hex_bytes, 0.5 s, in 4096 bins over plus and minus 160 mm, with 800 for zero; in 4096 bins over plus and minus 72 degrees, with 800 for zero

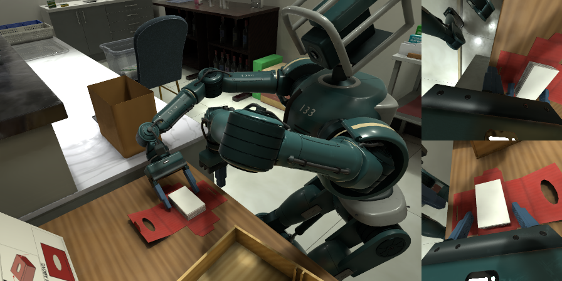R -114 584 624, 47 65 -59, -78 0 -62, 86. L -1 565 659, -1 100 1, -79 0 -61, 0. Base. Camera 600, -3 54 84, 100 6 0

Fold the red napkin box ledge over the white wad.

8008008008008008003867B87DA9078087FD800FFF800800800
